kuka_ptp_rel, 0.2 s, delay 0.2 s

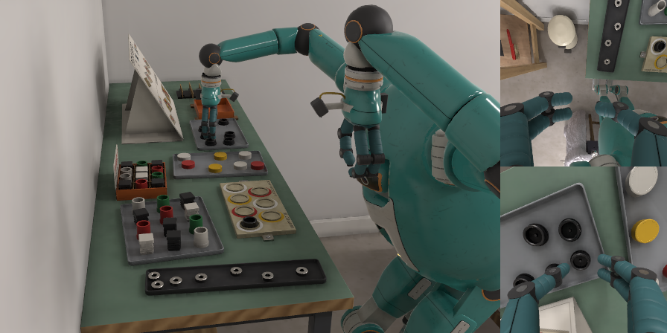R joints 82 105 -65 92 105 -80 -64, 455 -522 48, 1 1 -100, 29 96 1, 40, tips 0 -29 145, 12 28 147, -12 28 146. L joints 114 100 -42 123 -50 115 -27, 320 301 267, 0 0 -100, 0 -100 0, 29, tips 0 23 129, 12 -22 131, -12 -22 131. Torso joints 399. Base. Camera 665 1119 651, -18 -90 -40, -98 19 2

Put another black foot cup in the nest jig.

R: PTP_REL {A1 -0.01, A2 -0.12, A3 -0.01, A4 -0.31, A5 0.00, A6 -0.04, A7 -0.20}
R: GRIP(40.5)
L: PTP_REL {A1 0.02, A2 -0.09, A3 -0.02, A4 -0.02, A5 -0.02, A6 0.02, A7 0.06}
L: GRIP(28.4)
